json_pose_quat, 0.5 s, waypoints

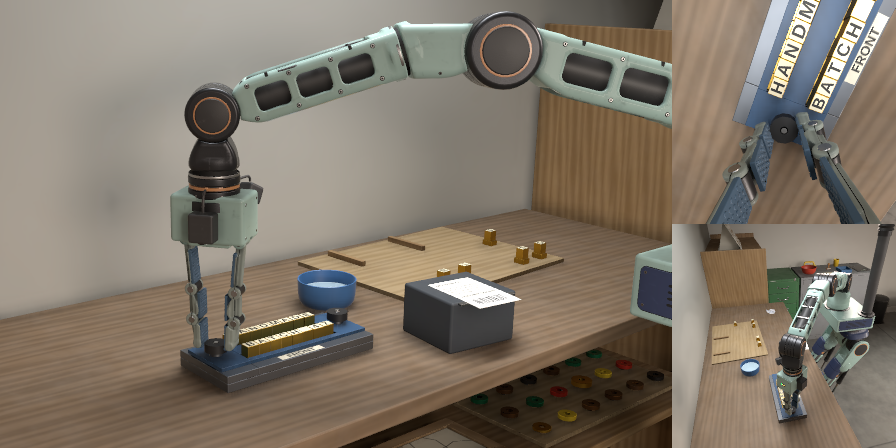R 445 553 863, 0 0 -100, -79 -61 0, 28. Base. Camera -521 1166 1298, 74 -62 -25, -64 -77 2
{"arm": {"position": [0.445, 0.553, 0.863], "rotation": [0.000, 0.896, -0.443, 0.000], "gripper": 0.028}, "base": [0.000, 0.000, 0.000]}

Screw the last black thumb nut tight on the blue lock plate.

{"arm": {"position": [0.444, 0.553, 0.864], "rotation": [0.000, 0.712, -0.703, 0.000], "gripper": 0.018}}
